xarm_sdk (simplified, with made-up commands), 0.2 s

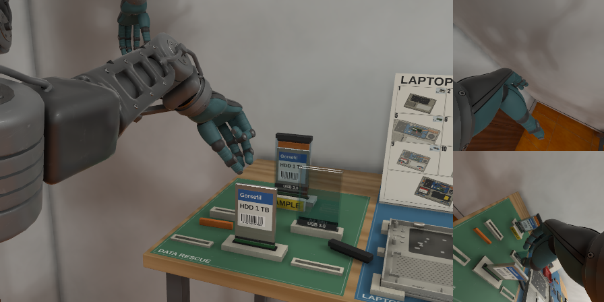R 543 -38 147, 48 -14 -86, 43 90 9, 18, tips 15 30 124, 24 63 125, 6 63 125, -10 40 65. L 351 462 301, 11 -4 -99, 40 -91 8, 96, tips 15 12 123, 21 -106 124, 4 -106 125, -13 -107 122. Camera 438 -750 373, 11 95 -28, 99 -11 1
right.set_servo_cartesian([543.0, -38.0, 147.1, 173.8, 29.7, 151.2])
right.set_gripper_position(164)
right.move_thumb(14.8, 29.9, 124.3)
right.move_index(23.5, 63.3, 125.2)
right.move_middle(6.4, 63.5, 125.4)
right.move_ring(-10.1, 40.2, 65.4)
left.set_servo_cartesian([350.8, 461.5, 301.0, 175.2, -4.9, 24.1])
left.set_gripper_position(850)
left.move_thumb(15.0, 12.0, 123.1)
left.move_index(21.1, -105.7, 124.2)
left.move_middle(4.0, -106.2, 125.3)
left.move_ring(-12.6, -106.9, 121.6)

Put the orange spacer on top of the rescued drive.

right.set_servo_cartesian([532.1, -19.4, 147.0, 171.6, 21.3, 151.7])
right.set_gripper_position(165)
right.move_thumb(14.9, 29.9, 124.3)
right.move_index(23.5, 63.1, 125.2)
right.move_middle(6.4, 63.3, 125.4)
right.move_ring(-10.1, 39.8, 66.1)
left.set_servo_cartesian([351.1, 461.4, 300.8, 175.2, -4.9, 24.1])
